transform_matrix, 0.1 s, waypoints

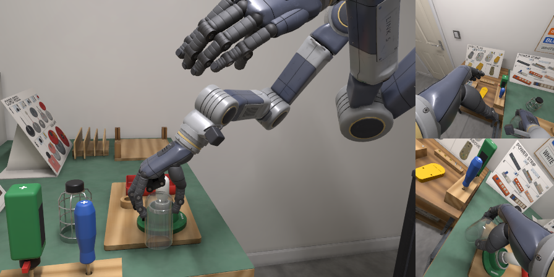R 554 -77 123, 0 0 -100, 100 -1 0, 50, tips 15 15 124, 24 80 125, 6 79 125, -10 43 56, -22 42 51. L 500 106 423, 42 -47 -78, -80 -59 -7, 96, tips 15 12 123, 21 -106 124, 4 -106 125, -13 -107 122, -28 -104 102. Base. Camera 623 548 423, -25 -94 -23, -97 24 5
right matrix: 0.012 1.000 -0.004 0.554 1.000 -0.012 0.003 -0.077 0.003 -0.004 -1.000 0.123; gripper: 0.050; thumb: 0.015 0.015 0.124; index: 0.024 0.080 0.125; middle: 0.006 0.079 0.125; ring: -0.010 0.043 0.056; little: -0.022 0.042 0.051
left matrix: 0.428 -0.800 0.419 0.500 -0.654 -0.595 -0.468 0.106 0.624 -0.073 -0.778 0.423; gripper: 0.096; thumb: 0.015 0.012 0.123; index: 0.021 -0.106 0.124; middle: 0.004 -0.106 0.125; ring: -0.013 -0.107 0.122; little: -0.028 -0.104 0.102
base: 0.000 0.000 0.000

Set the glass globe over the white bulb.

right matrix: 0.025 1.000 -0.003 0.554 1.000 -0.025 0.001 -0.078 0.001 -0.003 -1.000 0.152; gripper: 0.035; thumb: 0.016 0.032 0.121; index: 0.023 0.070 0.124; middle: 0.006 0.072 0.123; ring: -0.011 0.042 0.056; little: -0.021 0.041 0.051
left matrix: 0.428 -0.800 0.420 0.500 -0.653 -0.595 -0.468 0.105 0.625 -0.074 -0.777 0.423
